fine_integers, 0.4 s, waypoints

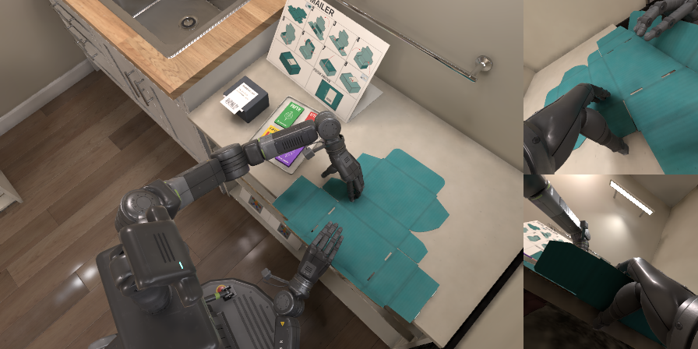R 463 37 820, 84 42 -35, 31 16 94, 96, tips 15 -13 123, 21 101 126, 4 107 125, -12 107 121, -28 104 103. L 587 168 800, -18 -5 -98, -32 95 1, 96, tips 15 13 123, 21 -106 124, 5 -106 125, -13 -107 122, -28 -104 102. Base. Camera 211 -254 1979, 14 44 -89, 89 -45 -9
46317,3696,82010,11413,18557,12925,9600,1515,-1297,12276,2078,10124,12562,440,10708,12483,-1237,10691,12118,-2786,10352,10269,58699,16768,79969,4871,-29178,258,9600,1521,1250,12291,2112,-10612,12407,503,-10616,12476,-1254,-10713,12168,-2824,-10418,10235,0,0,0

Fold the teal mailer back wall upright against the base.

47086,4012,87662,11114,18103,13345,9545,1521,-1219,12282,2095,10515,12428,445,10695,12485,-1242,10691,12116,-2785,10426,10187,58499,16804,79343,4776,-29078,-17,9600,1472,1235,12250,2107,-10613,12420,384,-10574,12531,-1243,-10647,12163,-2817,-10436,10247,-12,-11,-4
